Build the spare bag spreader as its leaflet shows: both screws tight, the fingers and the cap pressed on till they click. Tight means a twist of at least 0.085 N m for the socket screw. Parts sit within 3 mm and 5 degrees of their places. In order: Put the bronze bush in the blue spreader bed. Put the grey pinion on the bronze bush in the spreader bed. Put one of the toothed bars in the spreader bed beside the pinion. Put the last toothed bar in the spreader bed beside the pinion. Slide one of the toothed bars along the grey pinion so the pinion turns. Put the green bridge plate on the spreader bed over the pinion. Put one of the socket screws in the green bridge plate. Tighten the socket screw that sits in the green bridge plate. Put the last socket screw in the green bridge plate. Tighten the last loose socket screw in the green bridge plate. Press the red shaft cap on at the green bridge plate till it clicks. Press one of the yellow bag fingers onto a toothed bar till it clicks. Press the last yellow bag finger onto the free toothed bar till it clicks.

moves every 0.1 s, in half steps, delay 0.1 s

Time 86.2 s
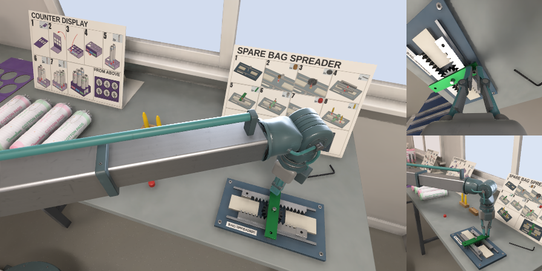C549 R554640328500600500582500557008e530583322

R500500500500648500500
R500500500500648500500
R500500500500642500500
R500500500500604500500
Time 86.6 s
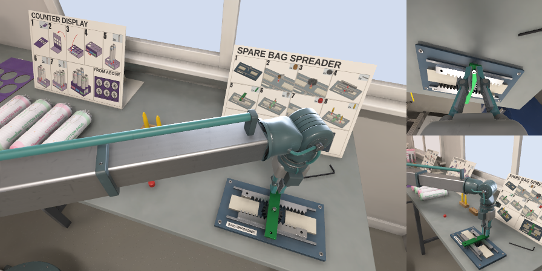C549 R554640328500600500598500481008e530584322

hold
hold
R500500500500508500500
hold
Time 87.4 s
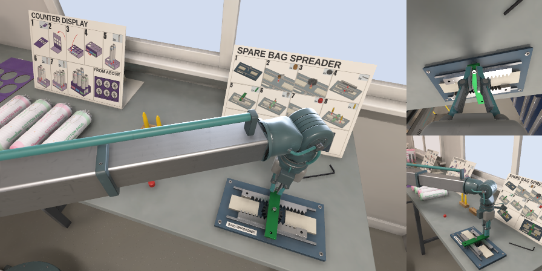C549 R554640328500600500590500456013e530583322

hold
R500500500500492500500
R500500500500456500500
R500500500500412500500
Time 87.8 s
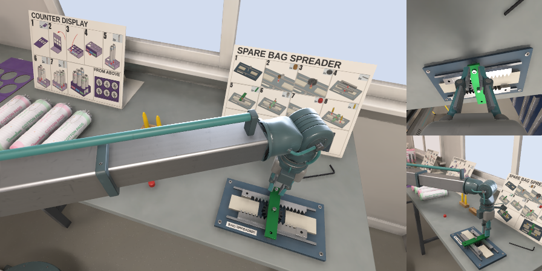C549 R554640328500600500592500461017e530584322

R500500500500378500500
R500500500500360500500
R500500500500354500500
R500500500500352500500
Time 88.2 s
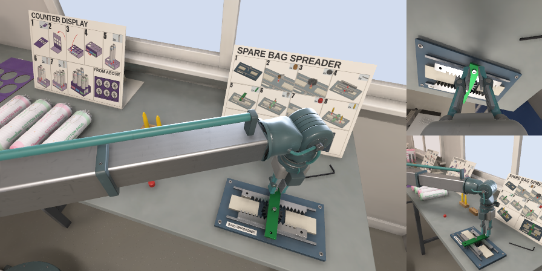C549 R554640328500600500596500529017e530584322

R500500500500352500500
R500500500500352500500
R500500500500352500500
R500500500500352500500
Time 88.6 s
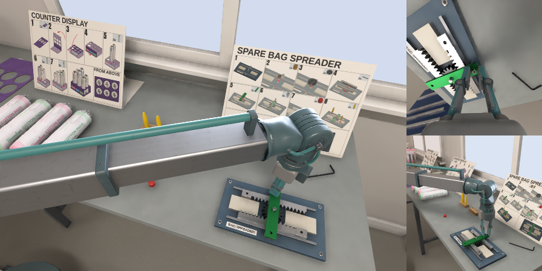C549 R554640328500600500546500589017e530584322

R500500500500352500500
R500500500500352500500
R500500500500352500500
R500500500500352500500
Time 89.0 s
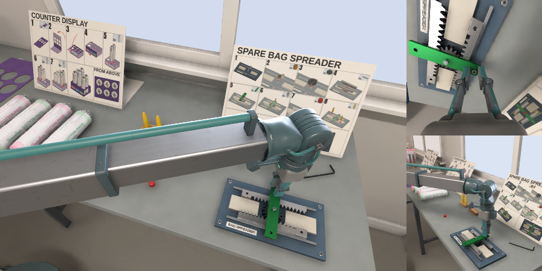C549 R554640328500600500468500595017e530584322

R500500500500352500500
R500500500500352500500
R500500500500352500500
R500500500500352500500
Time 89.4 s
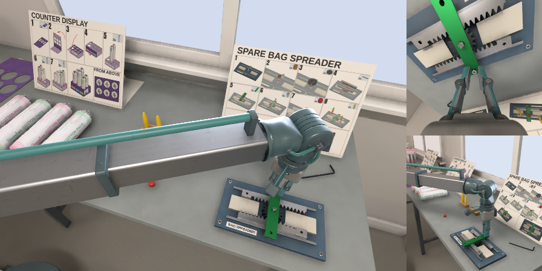C549 R554640328500600500409500542017e530584321

R500500500500350500500
R500500500498350499500
R500500500498352499500
R500500500500352500500
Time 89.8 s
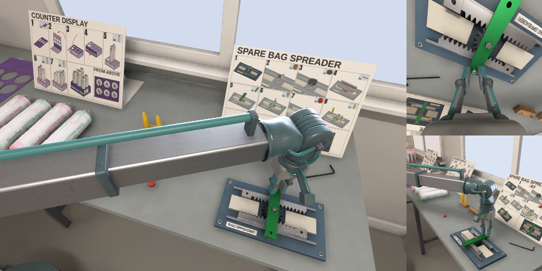C549 R554640328500600500407500464017e530584322

R500500500500352500500
R500500500500352500500
R500500500500352500500
R500500500500358500500
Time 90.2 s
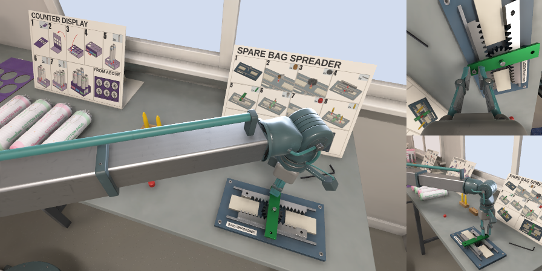C549 R554640328500600500461500408017e530584322

R500500500500396500500
R500500500500440500500
hold
hold
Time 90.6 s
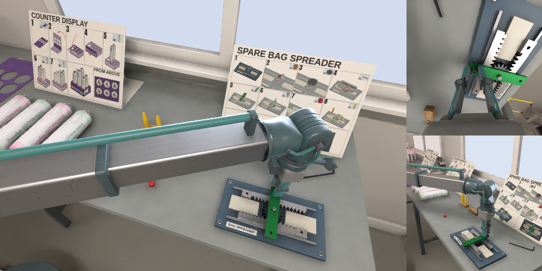C549 R554640328500600500505500400017e530584322

hold
R500500500500500500483
hold
hold
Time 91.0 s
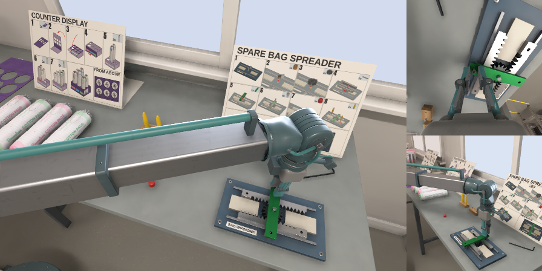C549 R554640328500600500506500400013e530584322

hold
hold
hold
R500500500500506500500
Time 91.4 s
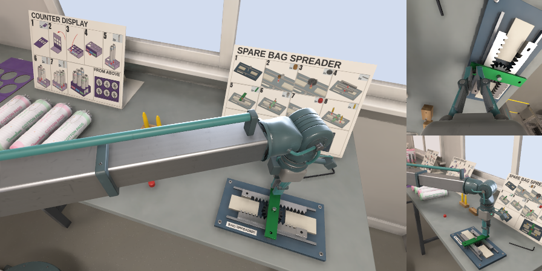C549 R554640328500600500506500400008e530584322

R500500500500544500500
R500500500500588500500
R500500500500622500500
R500500500500638500500
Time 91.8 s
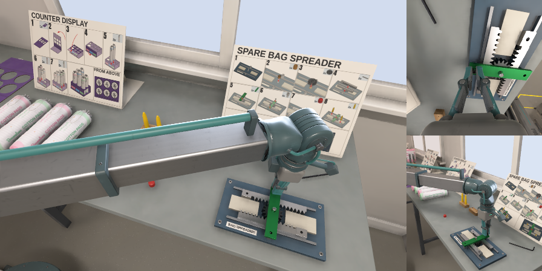C549 R554640328500600500471500404008e530584322

R500500500500646500500
R500500500500648500500
R500500500500648500500
R500502500500648500500
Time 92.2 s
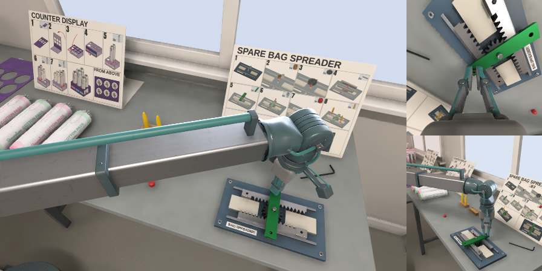C549 R554640328500600500412500453008e530584322

R500500500500648500500
R500500500500648500500
R500500500500648500500
R500500500500648500500
